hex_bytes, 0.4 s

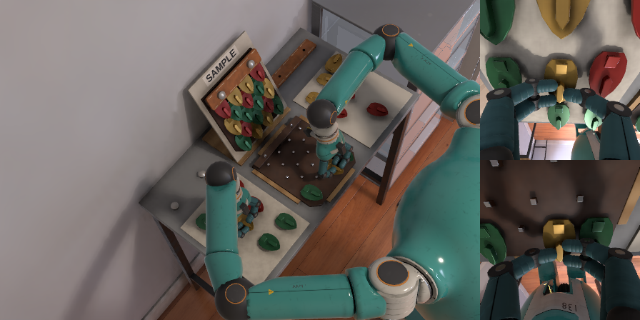R 127 1522 756, 19 97 -16, 63 0 77, 6, tips 0 -12 129, 12 11 131, -12 11 131. L -117 1526 602, 18 97 -15, 65 0 76, 7, tips 0 13 129, 12 -11 130, -12 -11 131. Base. Camera 1546, -8 88 46, 100 9 0

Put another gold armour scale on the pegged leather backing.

7B38BD69A800800800E208007CD80280082A80180083180374D8B866C800800800FFF80077879B8008547B68008577B7800800800
